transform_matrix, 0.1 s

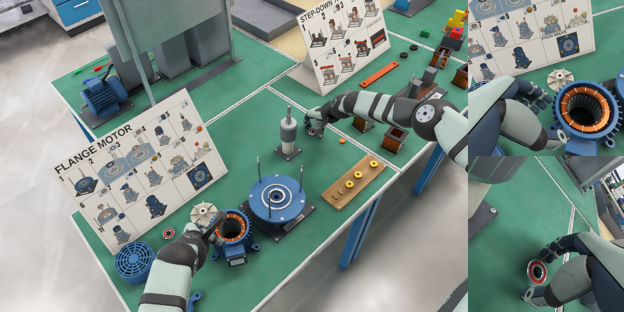R 689 -380 15, 0 -1 -100, 98 -18 0, 50, tips 13 8 105, 20 71 106, 5 71 105, -8 34 56. L 555 142 139, -11 -55 -83, -95 -18 25, 43, tips 13 -11 104, 18 -67 105, 3 -67 105, -10 -69 102. Base. Camera 179 297 902, 53 -35 -77, -64 -76 -10
right matrix: 0.180 0.984 0.001 0.689 0.984 -0.180 -0.007 -0.380 -0.007 0.002 -1.000 0.015; gripper: 0.050; thumb: 0.013 0.008 0.105; index: 0.020 0.071 0.106; middle: 0.005 0.071 0.105; ring: -0.008 0.034 0.056
left matrix: 0.290 -0.951 -0.110 0.555 -0.813 -0.185 -0.552 0.142 0.505 0.250 -0.826 0.139; gripper: 0.043; thumb: 0.013 -0.011 0.104; index: 0.018 -0.067 0.105; middle: 0.003 -0.067 0.105; ring: -0.010 -0.069 0.102
base: 0.000 0.000 0.000

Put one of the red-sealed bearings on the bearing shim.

right matrix: 0.181 0.984 0.001 0.689 0.984 -0.181 -0.007 -0.381 -0.007 0.002 -1.000 0.012
left gripper: 0.044; index: 0.018 -0.067 0.106
